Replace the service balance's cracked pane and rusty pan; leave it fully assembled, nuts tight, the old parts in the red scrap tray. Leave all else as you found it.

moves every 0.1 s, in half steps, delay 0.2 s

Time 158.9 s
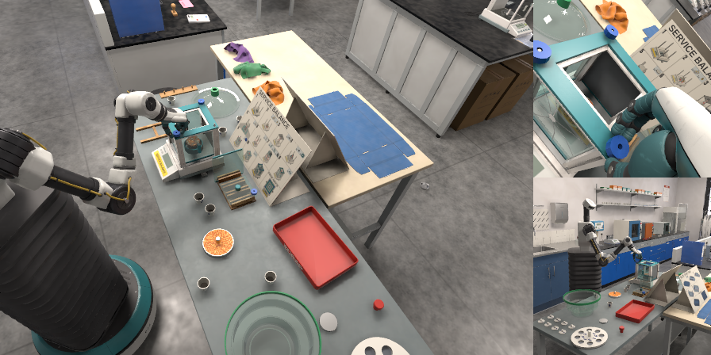C550 R430715486500600500569500573024t515527624i524566625m506566626r490540566l479539560e394719412

Rt500501500i500499500m500499499
Rt501508498i499497499m500496498r500500499l500500499
Rt501514496i499494498m500493497r500500497l500500497
Rt502518494i499492497m500491496
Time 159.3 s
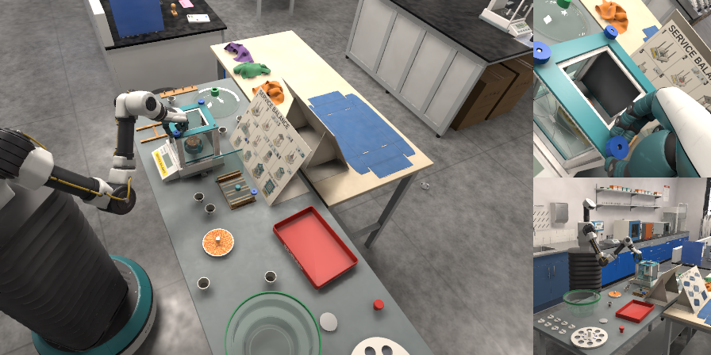C550 R430715486500600500569500573021t515527625i524563626m506564626r490540566l479539559e394718412

R497494499t501511497i499495498m500494497r500500497l501501497
R497484499m499493497r500500497l501501498
R499470498r500500497l501501498
R507458487501506497500r500500497l500500498
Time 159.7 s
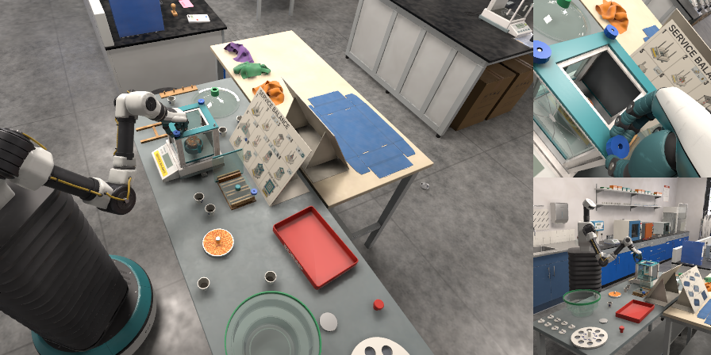C550 R430714486500600500569500573019t515529624i524562625m507564625r490540563l479540556e394718412

R521454472503512494500
R544464448501520490500m500494498r500501497l500500498
R564480430498524488500
R579502424494524489500
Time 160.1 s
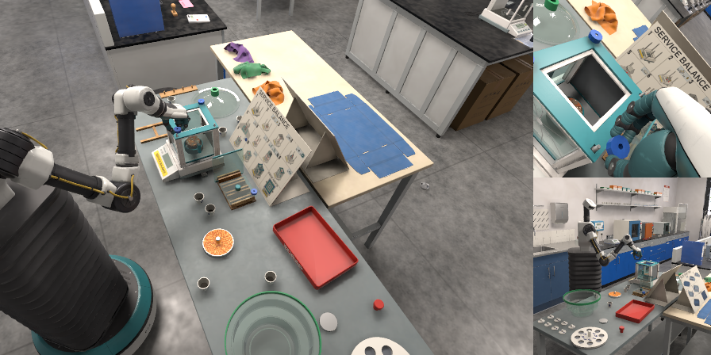C550 R434707483503600501572497569019t515529624i524562625m506563625r491540560l479540554e398716412

R585520430491522491500t500511497r499501498l500501498
R584544445492518498500
R581560457495516503500
R576574465498514505500r500502499
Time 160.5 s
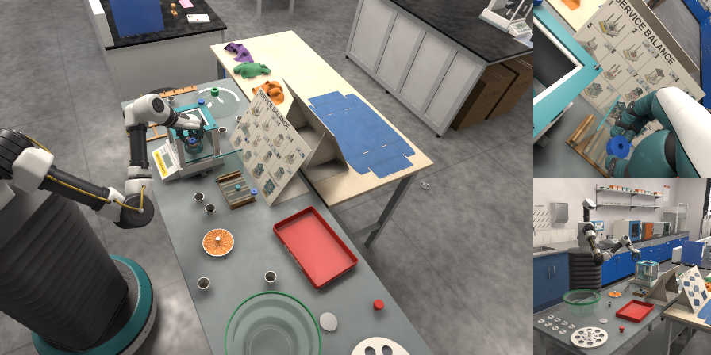C550 R450709469509599496582495557019t515529624i524562625m506564625r490541557l479541551e416705391

R572580469501512506500t501513496i499494498m500492497
R569586468503510505500t501515496i499493498m500491497
R567586463504510503500t501516495m500491496
R561586457503508501500i499493498
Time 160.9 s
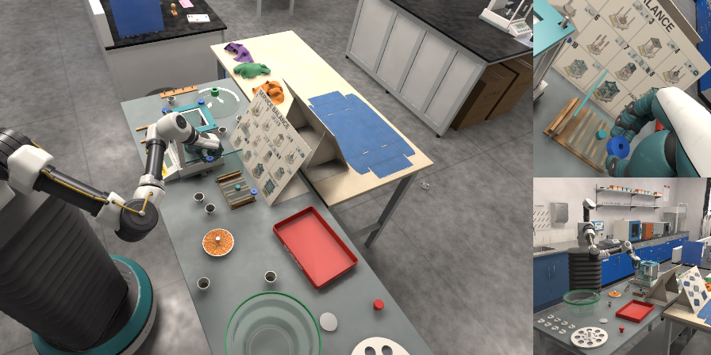C550 R465724462505600494587499550019t515529624i524562625m506564625r490543556l478541551e425691375

R557586450503506501500
R552588449506504503500
R544586451509502504500
R527576467509500504500
